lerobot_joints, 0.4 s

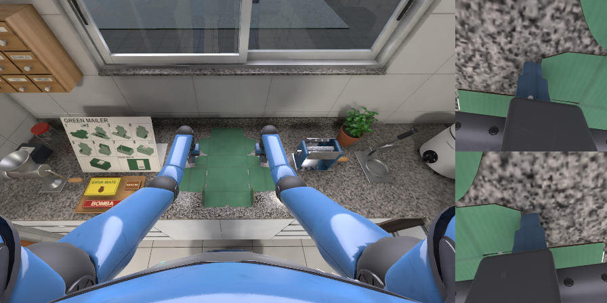R joints -2 34 48 0 -82 2, 620 -198 14, 0 0 -100, 0 -100 0, 0. L joints -3 34 47 0 -82 3, 622 184 14, 0 0 -100, 0 -100 0, 0. Torso joints 836. Base. Head -1 55. Camera 101 -1 850, 57 -1 -82, -1 -100 0
{"right_j1.pos": -1.9, "right_j2.pos": 33.7, "right_j3.pos": 48.2, "right_j4.pos": -0.2, "right_j5.pos": -81.9, "right_j6.pos": 2.2, "right_grip.pos": 0, "left_j1.pos": -3.4, "left_j2.pos": 34.5, "left_j3.pos": 46.9, "left_j4.pos": -0.1, "left_j5.pos": -81.5, "left_j6.pos": 3.3, "left_grip.pos": 0, "t1.pos": 835.6, "forward.pos": 0.0, "left.pos": 0.0, "turn_left.pos": 0.0, "pan.pos": -0.8, "tilt.pos": 55.5}

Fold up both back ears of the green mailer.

{"right_j1.pos": -2.0, "right_j2.pos": 32.5, "right_j3.pos": 54.6, "right_j4.pos": 1.2, "right_j5.pos": -87.1, "right_j6.pos": 2.3, "right_grip.pos": 1, "left_j1.pos": -3.4, "left_j2.pos": 33.4, "left_j3.pos": 53.2, "left_j4.pos": 1.5, "left_j5.pos": -86.7, "left_j6.pos": 3.1, "left_grip.pos": 0, "t1.pos": 835.4, "forward.pos": -0.1, "left.pos": 0.0, "turn_left.pos": 0.0, "pan.pos": -0.8, "tilt.pos": 55.5}
